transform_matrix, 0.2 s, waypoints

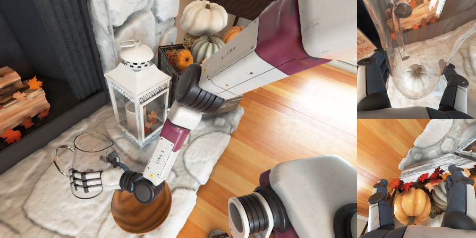R 638 9 693, 0 0 -100, 0 100 0, 126, tips 0 -75 145, 23 74 147, 0 74 147, -23 74 147. L 414 643 378, 53 81 -26, 71 -59 -37, 105, tips 0 62 146, 23 -57 148, 0 -60 147, -23 -62 147. Camera 92 468 962, 64 -22 -74, -20 -97 11
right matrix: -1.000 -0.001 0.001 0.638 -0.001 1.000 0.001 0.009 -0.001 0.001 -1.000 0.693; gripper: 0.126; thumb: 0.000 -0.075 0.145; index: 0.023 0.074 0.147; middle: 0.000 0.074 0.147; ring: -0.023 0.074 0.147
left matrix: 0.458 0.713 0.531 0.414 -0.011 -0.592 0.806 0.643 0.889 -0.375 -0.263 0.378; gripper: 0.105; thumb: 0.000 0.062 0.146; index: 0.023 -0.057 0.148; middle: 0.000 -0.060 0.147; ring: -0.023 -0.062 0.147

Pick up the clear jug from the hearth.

right matrix: -1.000 -0.001 0.001 0.638 -0.001 1.000 0.000 0.009 -0.001 0.000 -1.000 0.693
left matrix: 0.575 0.548 0.608 0.391 -0.218 -0.613 0.759 0.634 0.789 -0.569 -0.233 0.385; gripper: 0.090; thumb: 0.000 0.035 0.147; index: 0.023 -0.046 0.149; middle: 0.000 -0.045 0.148; ring: -0.023 -0.045 0.149
